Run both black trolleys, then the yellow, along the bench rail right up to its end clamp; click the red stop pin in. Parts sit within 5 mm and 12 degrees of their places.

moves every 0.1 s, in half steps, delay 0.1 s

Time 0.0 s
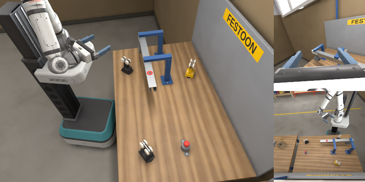C552 R450631431567506574574507433110e388557444

hold
B496500500
B487500500
B475500500
B465500500
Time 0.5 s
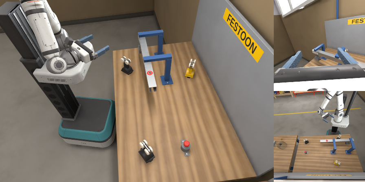C552 R445632431567507574574507433110e383557445

B458500500
B456500500
B458500500
B464500500
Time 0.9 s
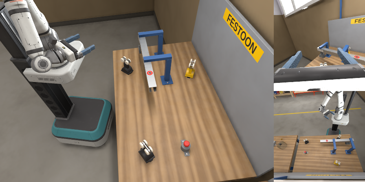C552 R427631434567506574574507433110e365557447

B474500500
B487500500
hold
hold
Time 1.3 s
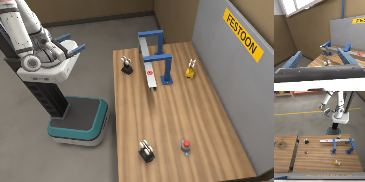C552 R420631435567507574574507433110e358557448

hold
hold
hold
R500500500487494502460
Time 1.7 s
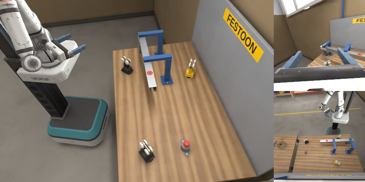C552 R420631435567507574574507433110e358557448

R494500500473486503460
R493500502460476502460
R492500500451470503500
R492504500445466507460
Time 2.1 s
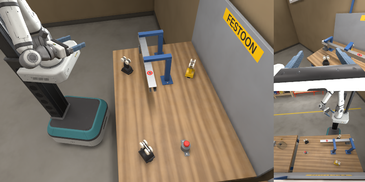C552 R419632435555528579583492445091e357556454

R492504500442464507462
R493508499442462507500
R494510497444462508500
R496514496445462507500
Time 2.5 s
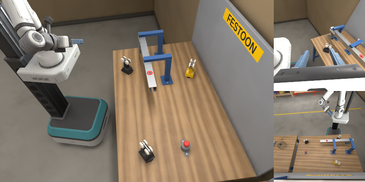C552 R417634434531563571595480477055e355554463

R498516496445460507500
R501518496448458506500
R504522496448456506500
R508528497448456504500
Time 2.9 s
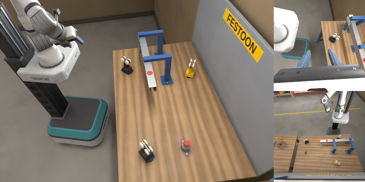C552 R417638433508588547597482516053e352554469

R511532500449454502500
R517538502450454501500
R523544502452452499500
R530554506455450496500
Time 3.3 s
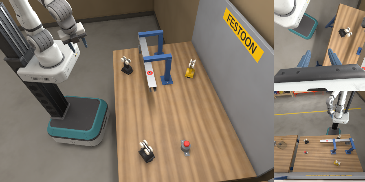C552 R421646433497599513585496553053e349554473

R537562510457448493500
R544574514461446489500
R550584519466444487500
R558592526472444483500
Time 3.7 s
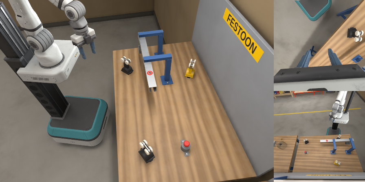C552 R430661436505598483558511581053e353554472

R564598531479444481500
R565602536488446478500
R561598537495450476500
R544570529501462482500
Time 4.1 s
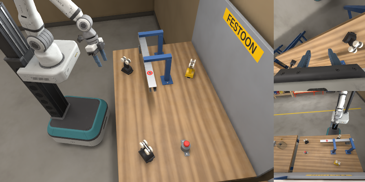C552 R443682443527594479523514596053e369556469

R523540519505478488500
R515524511505486491500
R516524509504486493500
R517526508501486493500
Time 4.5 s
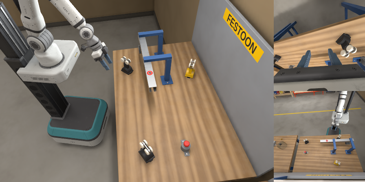C552 R448689447536592487510510599053e376558467

R516526509502486491500
R513526515504486493500
R519528518505482491500
R532544527513466482500
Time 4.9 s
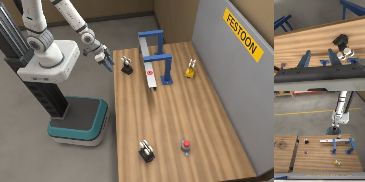C552 R452695450543590493499508600053e383560465

R540556539520450475500
R539552544524444471500
R530538541526444466500
R520524537524444465500
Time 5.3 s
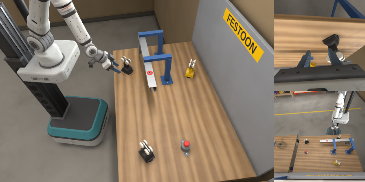C552 R459706459557578527462496592053e401571453

R514512532523446464500
R507500528521450465500
R502494521517454470500
R498492514512466475500
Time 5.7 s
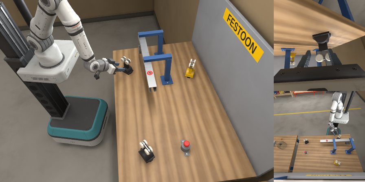C552 R461706465557557559430496571053e410582440

R499494510508478483500
R499496504502488491500
hold
R500500500
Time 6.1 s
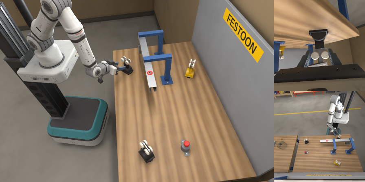C552 R461706466554551567422500563053e411585437

hold
R503502503
R509512511503500500500
R515524519
R519532526
